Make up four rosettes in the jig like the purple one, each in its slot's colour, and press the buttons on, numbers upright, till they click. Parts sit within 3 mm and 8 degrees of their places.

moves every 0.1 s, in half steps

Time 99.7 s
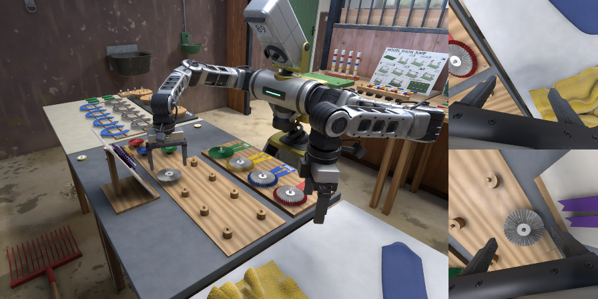C527 R453623451500600499404500471099e466559522 L552607379500600500495500400095e618565405

R500500500
hold
hold
hold
R500514500
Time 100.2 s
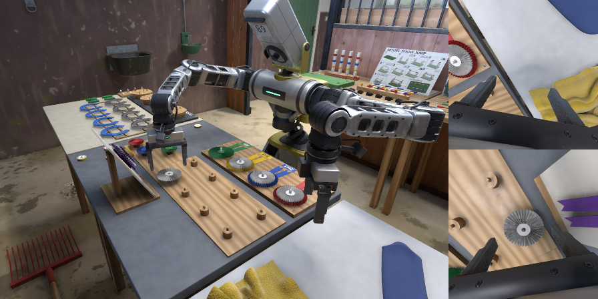C527 R453623451500600499404500471099e466559522 L552607379500600500494500400095e618565405

R500528498
R498534498502500500500
R498532500
R500522500
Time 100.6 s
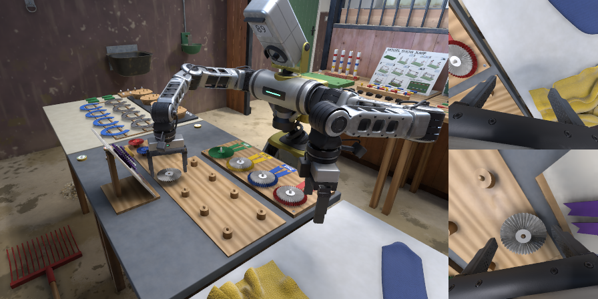C527 R453630450500600500404500471099e466563520 L552607379500600499494499400095e618565405

R500510500500502500483
hold
hold
hold
hold
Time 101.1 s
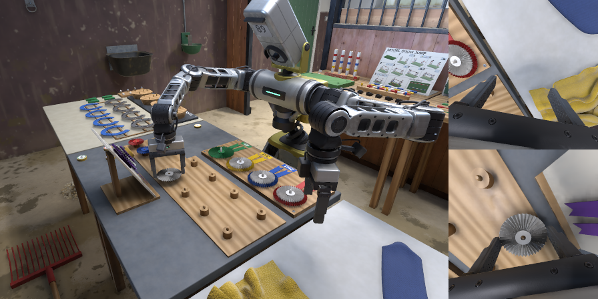C527 R453630450500600500404500472083e466563520 L552607379500600499494499400095e618565405

R500488500
R500474500
R503460505
R510452512
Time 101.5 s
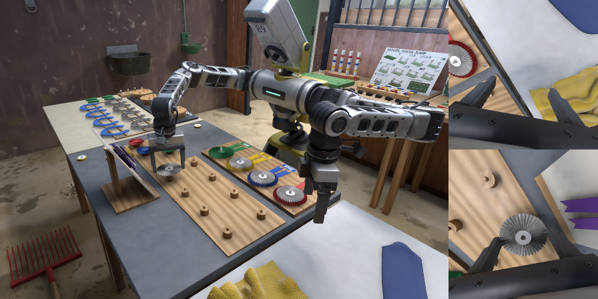C527 R454624451500600500404500472083e466561521 L552607379500600500494500400095e618565405

R533460533
R553474555e481450559
R572486574 L500500500
R582496586500500500500
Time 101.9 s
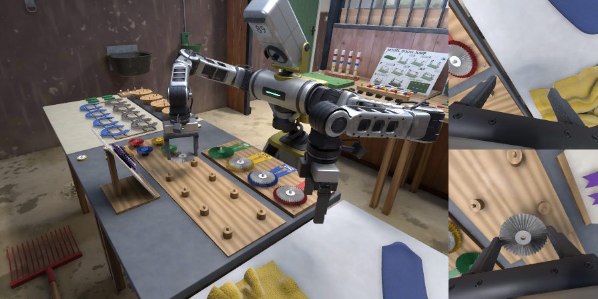C527 R464619461500600500404500471083e462551532 L552607379500600500494500400095e618565405

R587500589
R587500589
R587502589
R585504589e499474549
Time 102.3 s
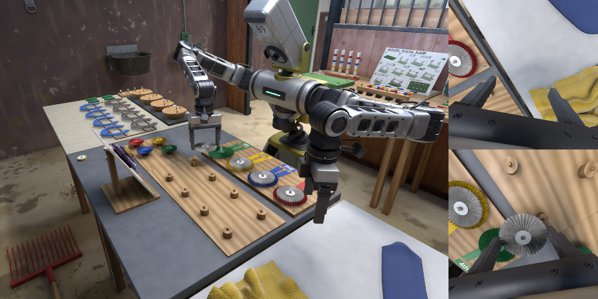C527 R482619481499600500404499471083e460545547 L552607379500600500494500400095e618565405

R577508579e503478537
R563514567e501486527
R543518545e500496510
R524516523
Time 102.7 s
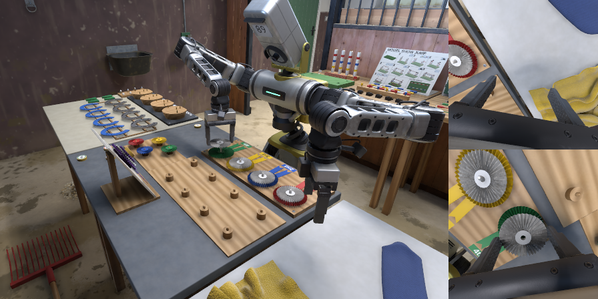C527 R496622495499600500404499471083e460541552 L552607379500600500494499400095e618565405

R510512510
hold
R500500500
hold
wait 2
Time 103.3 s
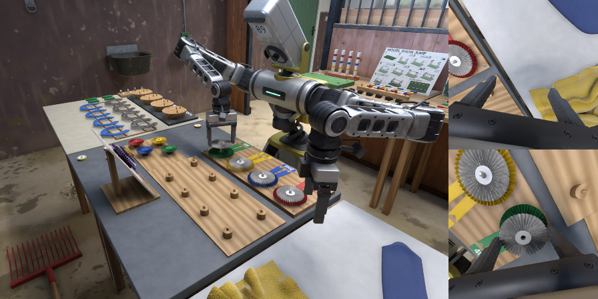C527 R497623496500600500404500471083e460542552 L552607379500600500494499400095e618565405

R500510500
R500518500
R500524500
R500526500
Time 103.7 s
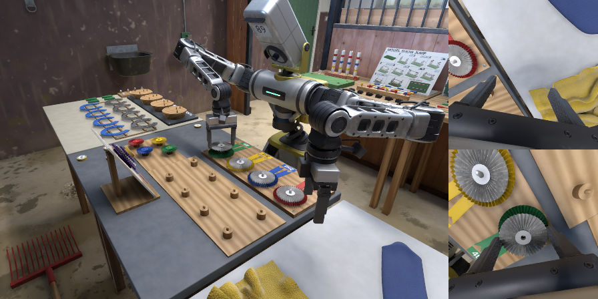C527 R497625496500600500404500471083e460543551 L552607379500600500494500400095e618565405

R500524502
R500520500
R500514500
R500508500500500500512
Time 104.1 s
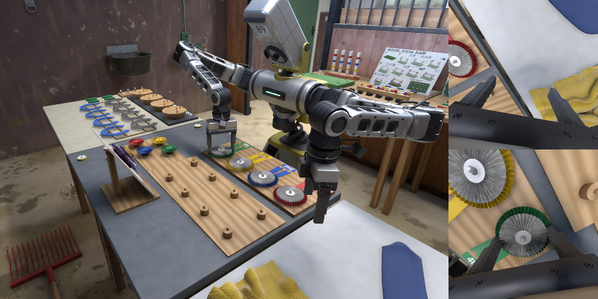C527 R497631496500600500404500471083e459545549 L552607379500600500494499400095e618565405

R500504500
hold
hold
hold
hold
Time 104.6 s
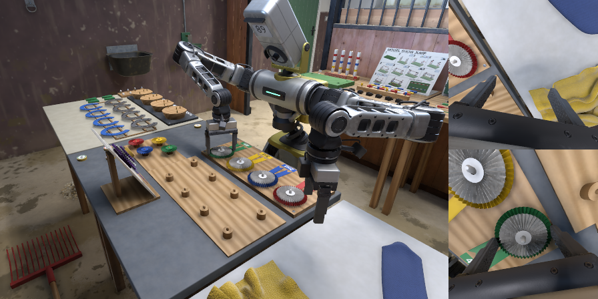C527 R497631496500600500404500471095e459546549 L552607379500600500494499400095e618565405

R500488500
R498472500
R494458501
R484450499
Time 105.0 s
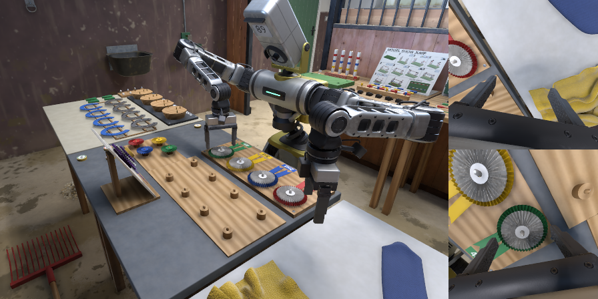C527 R497626496500600500404500471095e460543552 L552607379500600500494500400095e618565405

R453458499e501488541
R421472500500500500491
R396486501
R382496500
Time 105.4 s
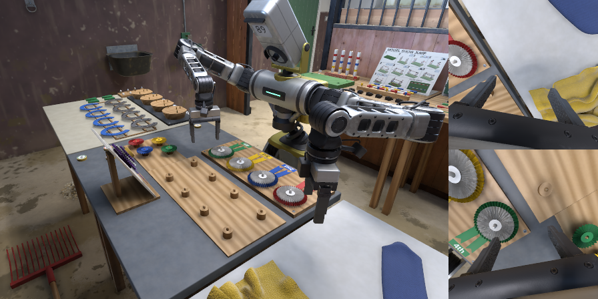C527 R478619496500600500404500471086e458544562 L552607379500600500494500400095e618565405

R376500499
R376500499500500500492
R376502501e494516511
R376502501
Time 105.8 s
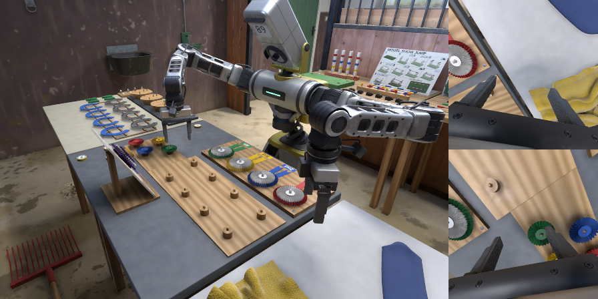C527 R451619496501600500404501471078e456550567 L552607379500600499494499400095e618565405

R376502499500498502500
R378504498
R391508498
R411512498
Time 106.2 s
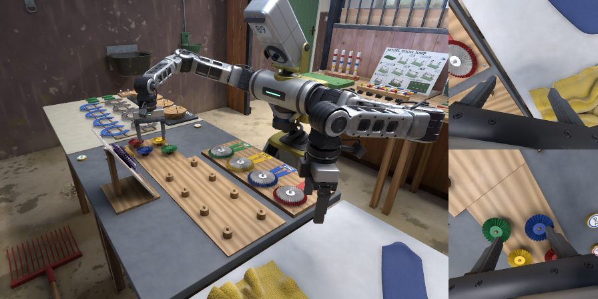C527 R429620496501600500404501471078e454554563 L552607379500600499494499400095e618565405

R442516497
R468516496
R486510497
hold
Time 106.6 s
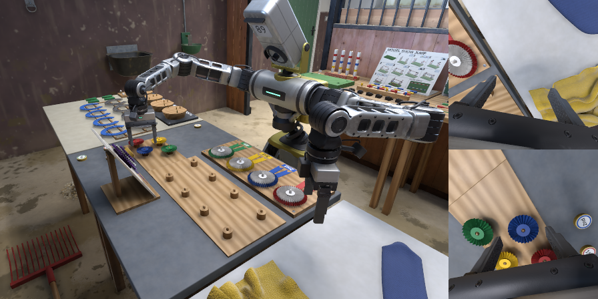C527 R420623496500600500404500471078e454558560 L552607379500600500494499400095e618565405

hold
hold
hold
R500512500
R500526500
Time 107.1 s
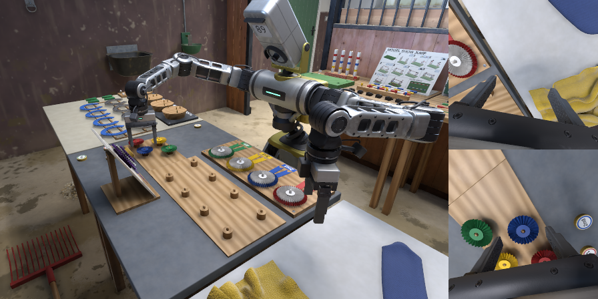C527 R420624496500600500404500471078e453558560 L552607379500600500494499400095e618565405

R500534500500502500500
R500530500
R500520498
R500510500500500500483
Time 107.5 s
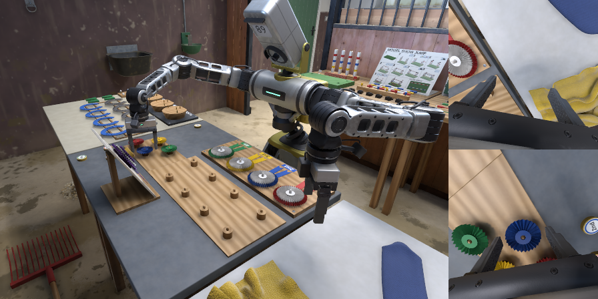C527 R420630496500600500404500471078e453561559 L552607379500600500494499400095e618565405

R500504500
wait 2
R500498500
R500488500
R502472498
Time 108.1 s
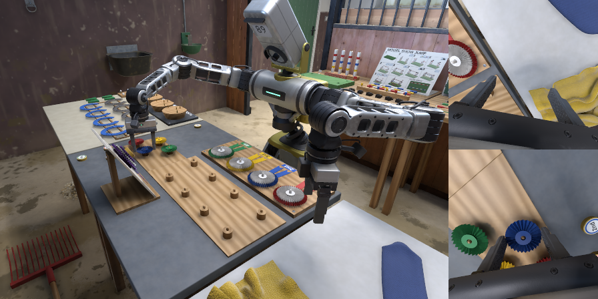C527 R420629496500600500404500471063e453560559 L552607379500600500494499400095e618565405

R507458497
R518452493e508468501
R546460480e508468499
R578474466e507474493
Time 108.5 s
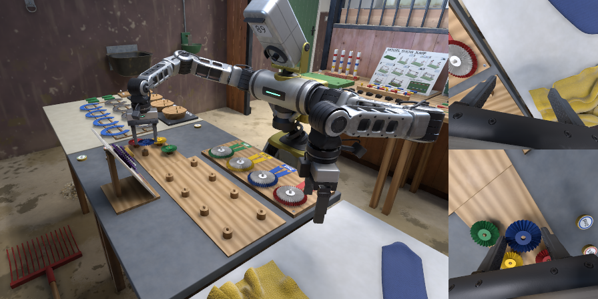C527 R423621495500600500404500472063e454555560 L552607379500600499494499400095e618565405

R602490456e509476485
R615498450
R619500451
R617498449
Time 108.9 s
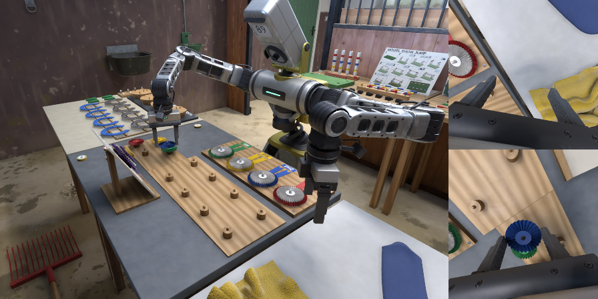C527 R449619484500600500404500471063e456550554 L552607379500600500494500400095e618565405

R617500449
R619500449
R619500451e529478434
R617500451
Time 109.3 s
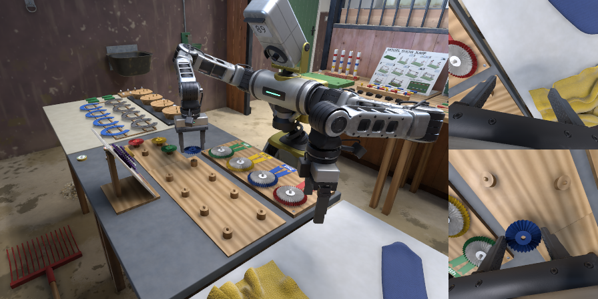C527 R471619474500600500404500471063e461546542 L552607379500600499494499400095e618565405

R617500451
R617500449
R617500449
R619500449
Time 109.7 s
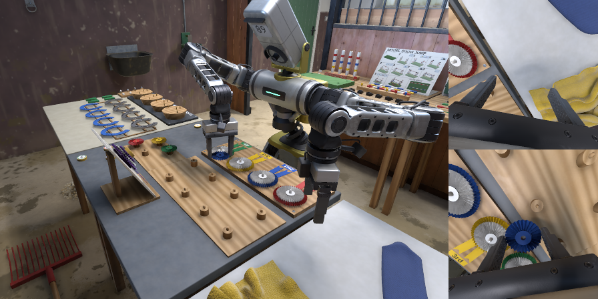C527 R500619462500600500404500471063e470544525 L552607379500600499494499400095e618565405

R617500451
R615502450e575498426
R606508455
R589512462
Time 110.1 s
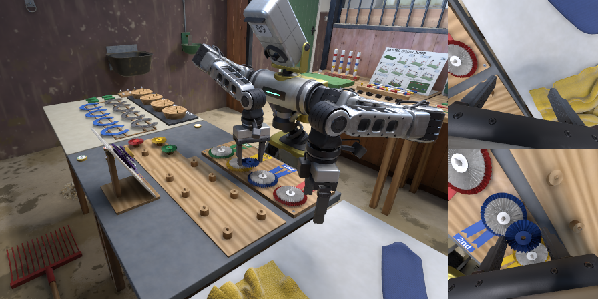C527 R522619452500600500404500471063e486544509 L552607379500600499494499400095e618565405

R557516476
R531516487
R511510494
R502504498
